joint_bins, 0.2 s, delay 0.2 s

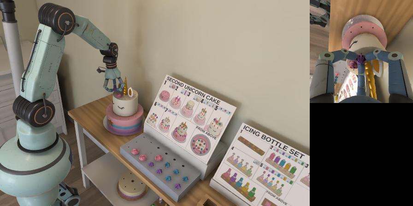R joints -32 15 110 -11 47 27, 402 218 186, 10 -5 -99, 97 21 9, 22, tips 0 -20 132, 16 9 132, -16 9 131. Torso joints 312. Base. Camera 63 -872 845, 41 73 -54, 89 -44 8

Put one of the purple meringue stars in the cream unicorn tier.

128 129 129 128 127 128 38 128 126 129 131 130 130 126 129 129 128 128 128 128
